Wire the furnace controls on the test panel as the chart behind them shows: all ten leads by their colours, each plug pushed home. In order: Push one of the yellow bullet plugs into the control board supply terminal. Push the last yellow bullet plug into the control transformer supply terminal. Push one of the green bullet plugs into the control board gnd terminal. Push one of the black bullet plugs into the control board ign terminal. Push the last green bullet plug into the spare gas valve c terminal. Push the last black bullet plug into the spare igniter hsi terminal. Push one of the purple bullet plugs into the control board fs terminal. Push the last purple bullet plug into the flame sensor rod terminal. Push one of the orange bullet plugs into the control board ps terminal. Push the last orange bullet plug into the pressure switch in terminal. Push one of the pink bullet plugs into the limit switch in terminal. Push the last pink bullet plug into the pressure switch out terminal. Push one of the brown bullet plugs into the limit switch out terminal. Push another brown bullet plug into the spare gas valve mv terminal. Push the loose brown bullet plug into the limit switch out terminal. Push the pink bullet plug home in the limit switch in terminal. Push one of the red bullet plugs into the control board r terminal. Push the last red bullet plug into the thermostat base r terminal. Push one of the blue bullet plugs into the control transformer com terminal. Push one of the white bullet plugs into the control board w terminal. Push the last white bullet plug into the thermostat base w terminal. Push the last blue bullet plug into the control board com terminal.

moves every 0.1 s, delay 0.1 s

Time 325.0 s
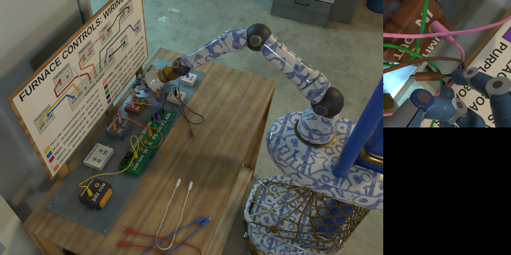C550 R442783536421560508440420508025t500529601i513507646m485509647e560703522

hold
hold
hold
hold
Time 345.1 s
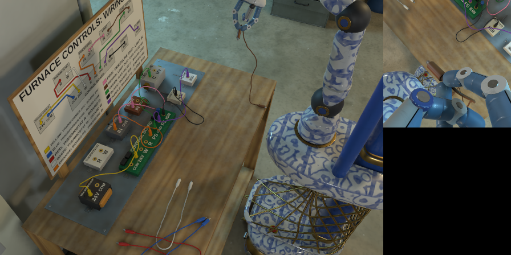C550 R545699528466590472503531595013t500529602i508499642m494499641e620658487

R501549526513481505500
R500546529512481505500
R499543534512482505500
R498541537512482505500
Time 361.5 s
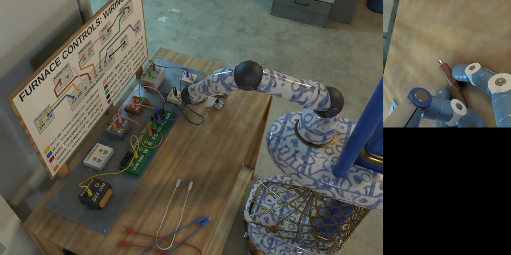C550 R531802544549564559459577451028t500528602i516505646m480505648e548705475

Ri482495491m520495493
Ri482491487m521495491
Ri487491489m519496492
Ri487495491m516501494
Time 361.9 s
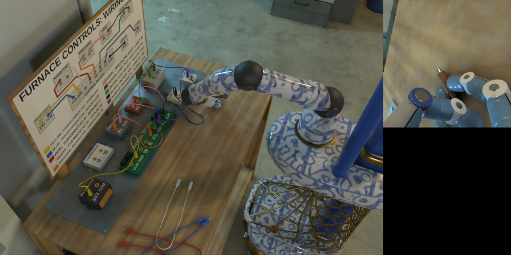C550 R531803544549564559459576451019t500528602i504505643m483502647e548705475

Ri488498493m515503495
hold
Rt500500499i489499494
hold
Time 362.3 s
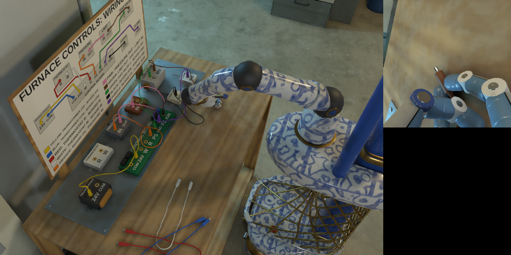C550 R531803544549564559459576451018t500528602i504503641m483501647e548705475

hold
hold
hold
R503494504500504500500
R508487510499509501500e502495510
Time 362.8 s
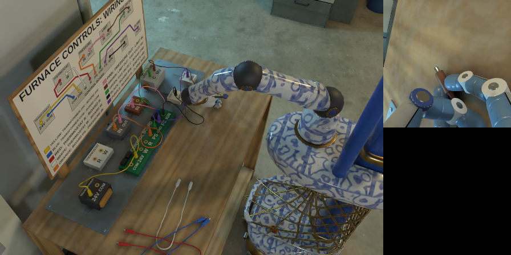C550 R531803544549564559459576451018t500528601i504503641m483501647e548705475

R516487521498519502500e500498524
R523491529498526502500
R524498531499528501500
R522504528499526500500
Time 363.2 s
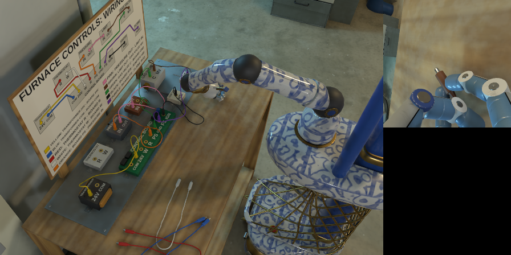C550 R538799552560567544446574461018t500528601i505503642m483503647e548704485

R515508519500518500500
R509511511500510500500
R504507504
hold
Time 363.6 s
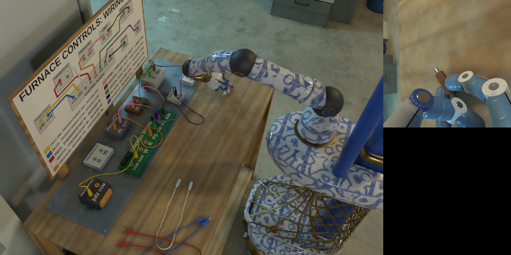C550 R545802560570567525437574477018t500528601i505503642m483503647e546711497

hold
hold
R500500500t500500501i508505502m503508499
Ri510506501m504513498
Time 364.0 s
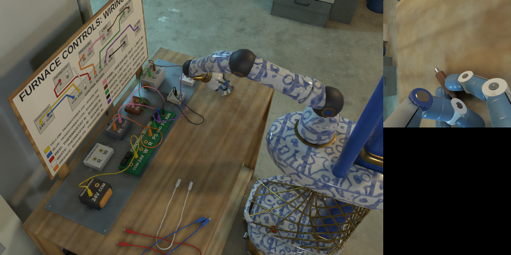C550 R545802560570567525437574478018t500528601i505504642m483503647e546711498

Ri509505499m505516497
Rt500500498i509505498m505516496
Rt500500499i510506500m502515499
Ri504502502m499512503
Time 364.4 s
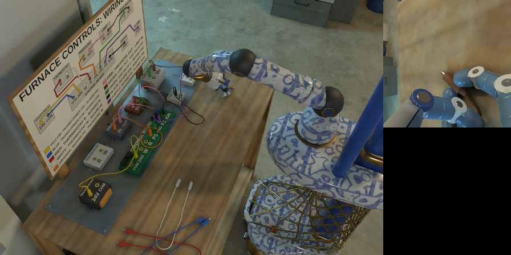C550 R545802560570567525437574478026t500528601i516510641m489512643e546711498

Rt500500501i499500503m497505505
Rt500500501i496498502m498499504
Ri496498501m496494504
Rt500500501i496498500m494492504
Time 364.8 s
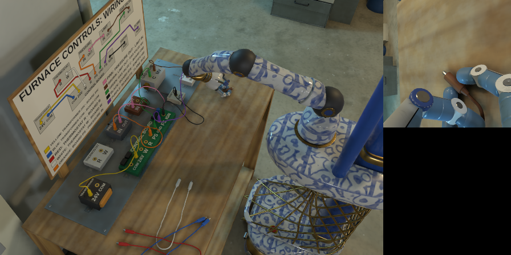C550 R545802560570567525437574478026t500528602i517510644m489510645e546711498

Ri496498500m491492504
Ri496500500m492497503
Ri498501500m499503499
Ri500503500m503506498
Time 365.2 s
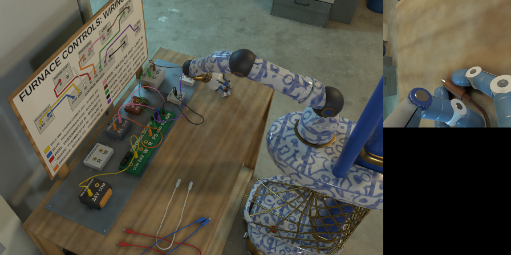C550 R545802560570567525437574478027t500528602i513508644m480503649e546711498

R500499500i503505500m505505498
R498494498i506506500m506507497
R495489495500499500500i508506501m506508497
R489488490499494502500i504500502m502503499
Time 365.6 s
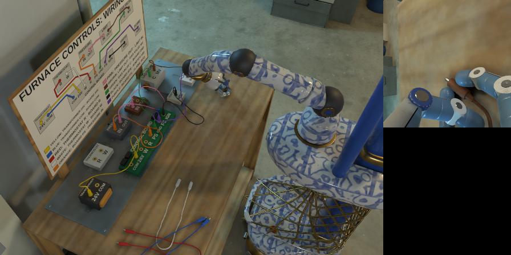C550 R544801560570567525437574477028t500528603i516513643m486510646e546711498

R484491486498488503500i499497502m498498501
R484495485498485504500i496495502
R486498487499486503500m498497501
R488500489499490502500
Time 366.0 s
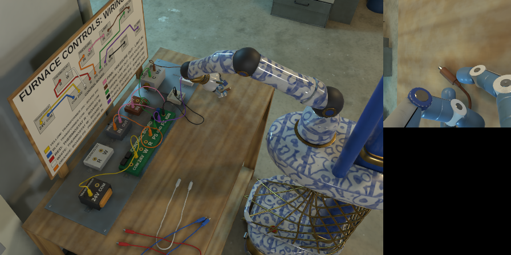C550 R538797554562571535439571465028t500528602i517511646m486510646e548705491

R491501492499494501500
R495500496500497501500
hold
R500500500
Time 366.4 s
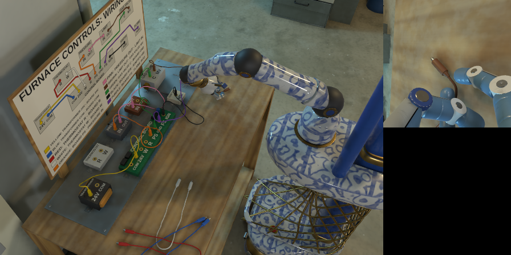C550 R535798552557572539441570460026t500528603i515509646m485509646e549702488

hold
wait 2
R505503507498500503500
R509507513496501505500
R509510512497502504500
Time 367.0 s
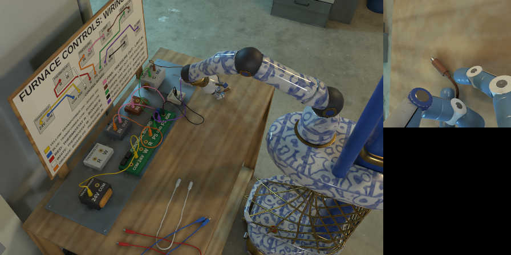C550 R536799553556574538439567459026t500528603i515509646m485509646e549702488

R504512506498501502500
R501509502499500501500
Ri500501501m499501501
Ri500504502m498504502
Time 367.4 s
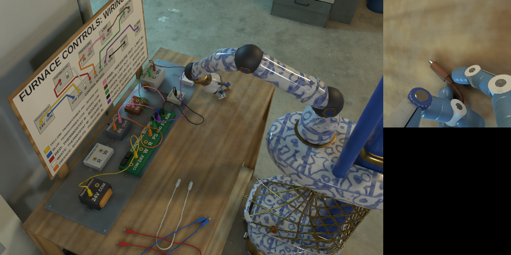C550 R537802556554577535436564458024t500528602i515506645m486506645e550702492

Ri501506504m497506504
Ri502509504m496509504
R502501501i503511505m494511505
R502500501i504513504m493513505
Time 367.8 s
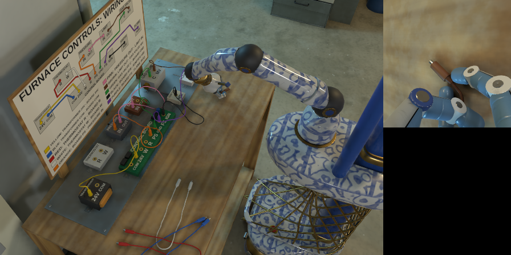C550 R537802556554577535436564458024t500528603i514507647m486507646e550702492

R502501502i505514503m492513504
R502503502
R501505502
R501507501
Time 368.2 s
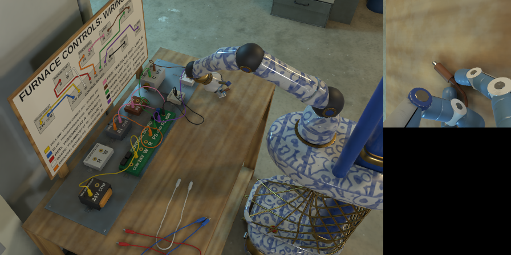C550 R538801556554577535436564458027t500528602i514511647m487511647e550701492

hold
Ri501497499m498497499
Ri502496499m496495499
Ri503495498m495494499
Ri493494499m506493499
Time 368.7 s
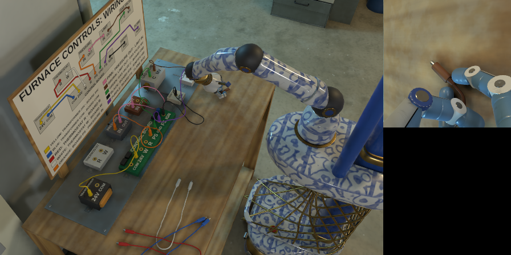C550 R538802556554577535436564458024t500528603i514506645m486506645e550701493

Ri482491490m519491488
Rm519492489
hold
Ri490499495m510498494
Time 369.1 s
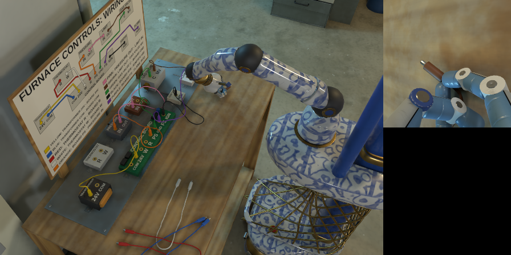C550 R538803556554577535436564458013t500528603i507498641m493498641e550702493

hold
Ri491501495
hold
hold
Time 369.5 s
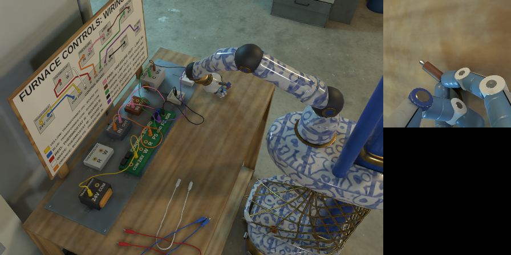C550 R538803556554577535436564458013t500528602i507498641m493498641e550702493

Ri491501496
hold
hold
R500493500
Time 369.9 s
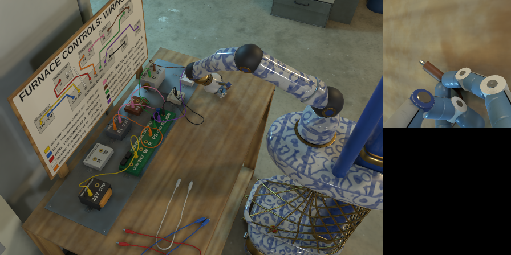C550 R538803556554577535436564458013t500528602i507498641m493498641e550702493

R500486500500500501500
R501478499499499505500
R502472498498497509500
R502469496498497510500e525464493
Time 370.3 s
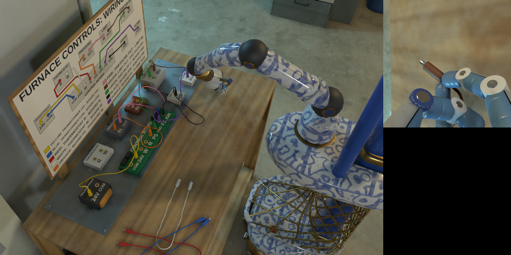C550 R538796556549580535434561456013t500528602i507499641m493498641e553697492

R502472496498497510500e524469494
R501483497498498506500
hold
hold
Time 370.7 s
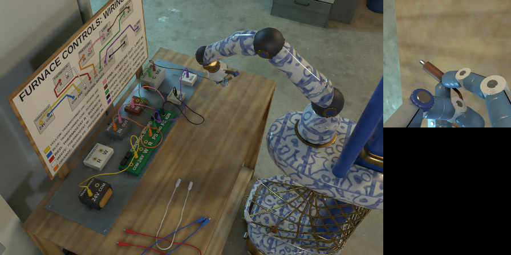C550 R539786555538586535429551452013t500528603i507499641m493498641e562684490

hold
Rt500500498i489499494m512499494
Rt500500499i483496487m517496487
hold
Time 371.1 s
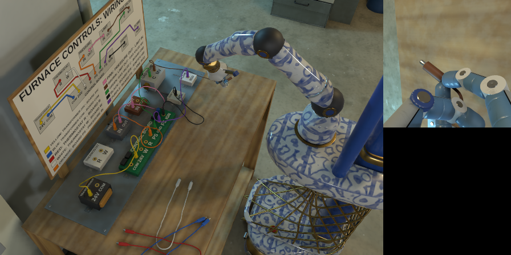C550 R538787555539585535429552452013t500528601i507499641m493498641e562684490

Rt500500501
Ri483498489
hold
hold
hold
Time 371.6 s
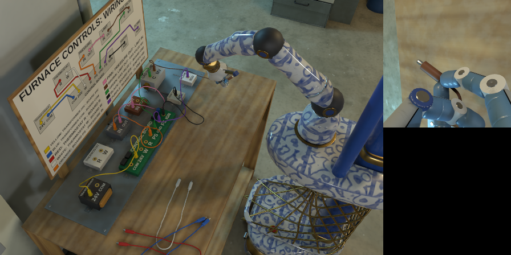C550 R538787555539585535429552452014t500529602i507496640m493496640e562684490

hold
hold
R500485500500501501500
R500468499500501502500
R502454497501502505500
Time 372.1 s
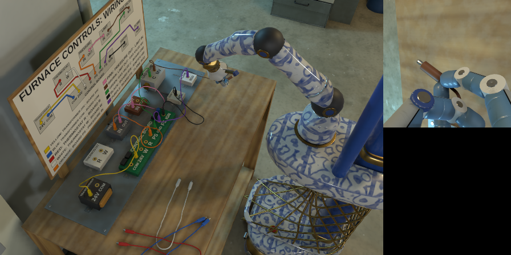C550 R538784555538586534428551453014t500529602i507496640m493496640e564683490

R502445496502503509500
R503437495501505514500
R501434494501507518500
R492436492500508520500
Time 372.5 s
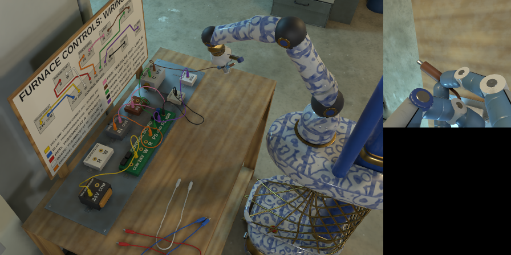C550 R539761553528590535420541456014t500529602i507496640m493496640e580670487

R478443490499507521500
R458460490498507523500
R443479490498507524500
R435494490496506525500
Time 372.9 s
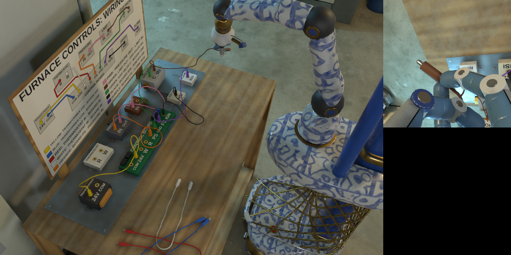C550 R529738549501595532407513466014t500528602i507496640m493496640e595662486

R434503490495506526500
R435510491494506526500e480509501
R434515491493505527500e478511503
R434520491492505526500
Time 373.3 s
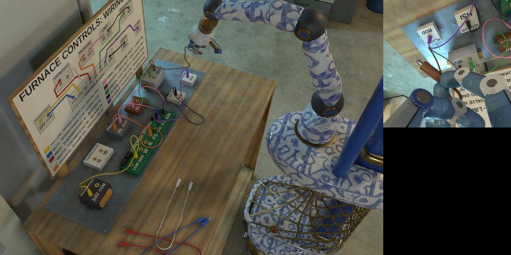C550 R501738544471592526406477475014t500529602i507496640m493496640e588665487

R437524491491505525500
R439530490490504524500
R442536490489504523500
R446542490488504522500
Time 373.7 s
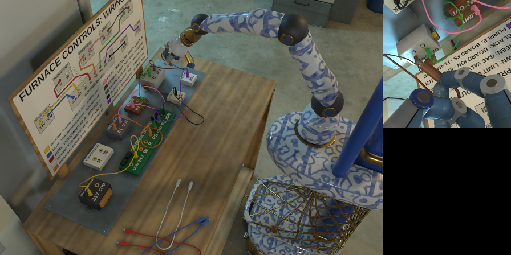C550 R473747540442580518418444487014t500528602i507496640m493496640e577672491

R450547491489504519500
R457548493491503515500
R463546494493502511500
R473540497495502507500
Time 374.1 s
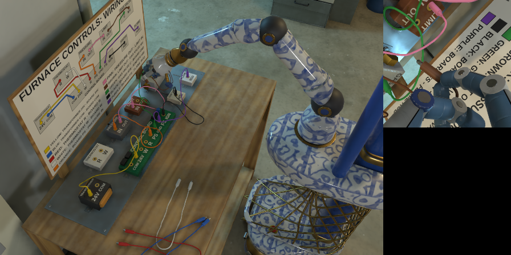C550 R451765535425565511435424502014t500529602i507496640m493496640e566685507

R480535498497501504500
R487527499
R493521501
R497512501
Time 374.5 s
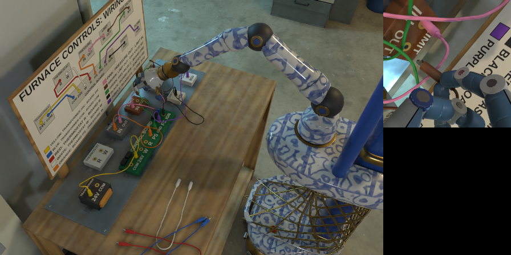C550 R441779534421561509440420507014t500529602i507496640m493496640e560699517

hold
R500501500
hold
hold
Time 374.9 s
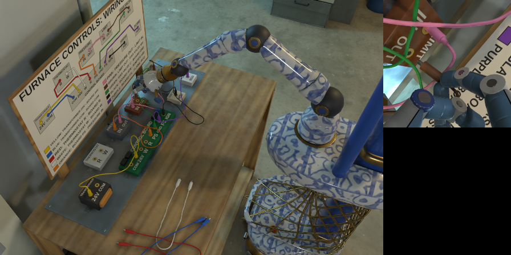C550 R441782535421560509440420507014t500528602i507496640m493496640e559702519

hold
R499504501
R498508502
R497509502499500500500
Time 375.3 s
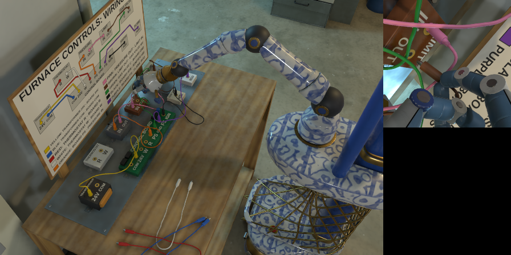C550 R440783535421560509440420507014t500529602i507496640m493496640e559703519

R498508502
R499507501
R501508500
R500505501
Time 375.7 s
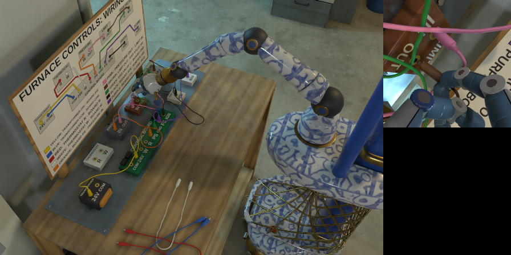C550 R440787535421560509440420508014t500528602i507496640m493496640e558706521

R499503502
R497503503
R497503503
R499503501
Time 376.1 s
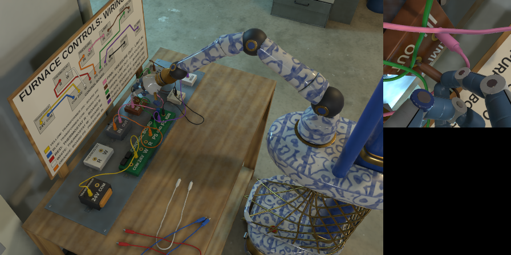C550 R439788536421560508440420508013t500529602i507497640m493497640e557707521

R502503500
R503503499
R502504499
hold
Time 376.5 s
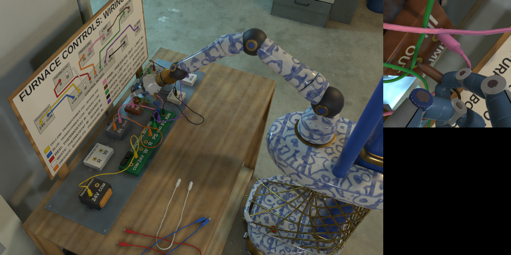C550 R439788536420560509441420508013t500529602i506498640m493498640e557708522

hold
R501503500
hold
hold
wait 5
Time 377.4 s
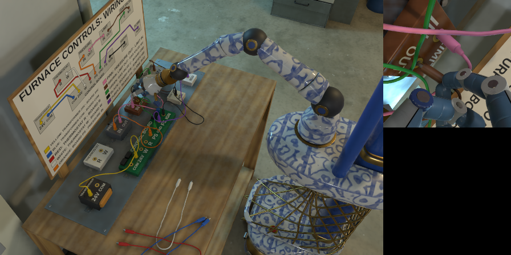C550 R439788536420560509441420508013t500529602i506499640m493499640e558708522

hold
hold
hold
hold
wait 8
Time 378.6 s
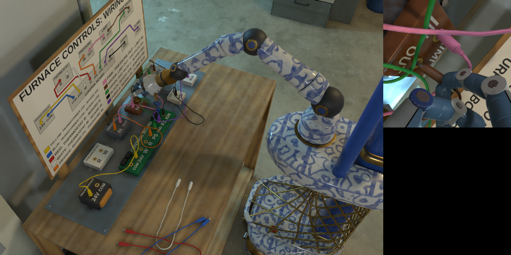C550 R439788536420560509441420508013t500529602i506499640m493499640e558708522

hold
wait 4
R504504500
R506504500
R507504499
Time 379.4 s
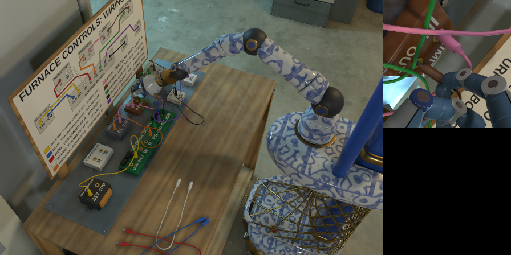C550 R440788536420560509441420508013t500529602i506500641m493500641e558708523

R508505499
R507510500
R506514501
R507515499t500500499
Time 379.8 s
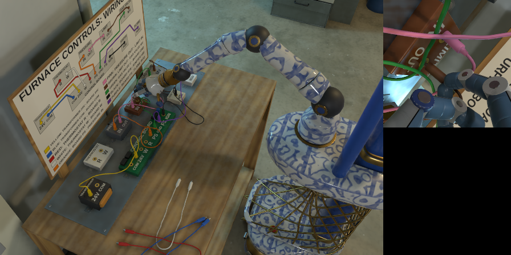C550 R442789536420559509441420507013t500528602i507502641m493502641e560707526

R507515497
R503512498
R498507501
R496504501t500500501
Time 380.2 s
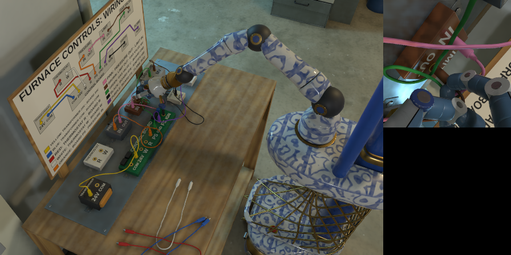C550 R444791535420559509441419508015t500528601i507505642m492504642e562708529

R496501501
R496498501
R497496501
hold
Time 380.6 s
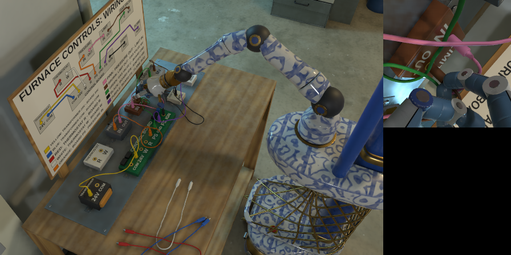C550 R443790535420560509441420508013t500529602i507499640m492499640e561707526

R500498500
hold
hold
R501498500
R501497500
